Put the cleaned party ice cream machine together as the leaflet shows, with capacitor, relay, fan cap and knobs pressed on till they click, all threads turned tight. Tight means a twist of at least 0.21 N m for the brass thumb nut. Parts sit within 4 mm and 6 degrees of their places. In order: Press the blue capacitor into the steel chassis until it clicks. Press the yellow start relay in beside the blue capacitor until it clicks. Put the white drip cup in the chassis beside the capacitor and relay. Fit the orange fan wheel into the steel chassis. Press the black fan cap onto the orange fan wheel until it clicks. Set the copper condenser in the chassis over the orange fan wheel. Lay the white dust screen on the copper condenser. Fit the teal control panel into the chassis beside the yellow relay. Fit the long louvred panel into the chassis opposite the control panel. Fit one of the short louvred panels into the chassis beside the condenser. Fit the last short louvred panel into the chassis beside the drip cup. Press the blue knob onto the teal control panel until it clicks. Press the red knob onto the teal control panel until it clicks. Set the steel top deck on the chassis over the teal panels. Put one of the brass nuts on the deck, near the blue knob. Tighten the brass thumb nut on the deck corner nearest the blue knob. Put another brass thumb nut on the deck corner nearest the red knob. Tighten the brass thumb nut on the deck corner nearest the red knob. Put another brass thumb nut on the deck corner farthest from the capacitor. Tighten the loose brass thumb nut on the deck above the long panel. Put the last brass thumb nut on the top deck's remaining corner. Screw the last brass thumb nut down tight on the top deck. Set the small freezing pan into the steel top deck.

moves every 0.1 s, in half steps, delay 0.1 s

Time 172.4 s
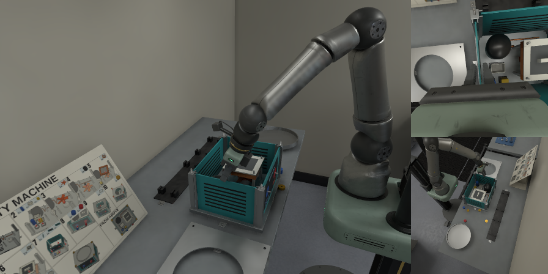C526 R510626425467593516542500591016e601520433

hold
hold
R504486503499504498531
R513472511497506495500
R536472538493510488500
R561480565488516481500
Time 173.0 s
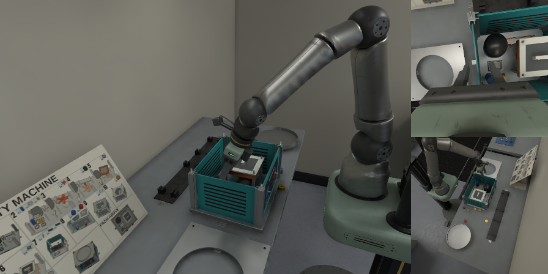C526 R512622427470594515545500589047e603519434

R580490582485520476500
R589496591484522474500
R591502595482524474500
R592502594478526471500
R591502592475528470500
